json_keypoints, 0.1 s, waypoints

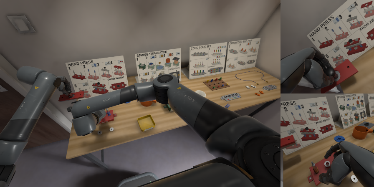R 514 171 116, 37 49 -79, 65 -74 -15, 30, tips 17 14 124, 26 78 125, 6 44 75, -13 40 67. L 674 311 201, 1 -1 -100, -100 -2 -1, 22, tips 17 -25 124, 25 -65 125, 6 -60 124, -13 -42 57. Base. Head -14 47. Camera 128 -18 656, 66 -17 -73, -25 -97 0
{"right": {"points": [469.6, 112.7, 210.6, 497.7, 190.0, 119.7, 530.3, 152.8, 112.0], "thumb": [16.7, 14.2, 123.7], "index": [26.3, 77.7, 125.0], "middle": [5.6, 43.9, 75.0], "ring": [-13.1, 40.1, 66.8]}, "left": {"points": [673.7, 311.9, 321.0, 653.7, 310.4, 200.9, 695.3, 311.4, 201.1], "thumb": [16.6, -24.8, 123.6], "index": [25.2, -65.4, 124.6], "middle": [5.6, -60.4, 124.3], "ring": [-13.5, -42.3, 57.2]}, "base": [0.0, 0.0, 0.000], "head": [-0.248, 0.819]}

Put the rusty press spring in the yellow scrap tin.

{"right": {"points": [471.8, 114.3, 198.5, 499.0, 192.1, 107.6, 532.2, 154.5, 99.6], "thumb": [16.2, 14.0, 123.8], "index": [26.5, 77.8, 125.0], "middle": [5.6, 43.8, 74.2], "ring": [-13.1, 40.2, 67.5]}, "left": {"points": [673.2, 311.0, 322.6, 660.2, 309.7, 202.5, 687.9, 310.4, 202.7], "thumb": [18.7, -44.1, 117.5], "index": [24.3, -54.8, 121.9], "middle": [5.6, -51.6, 120.8], "ring": [-13.5, -43.2, 56.2]}, "base": [0.0, 0.0, -0.001], "head": [-0.246, 0.819]}
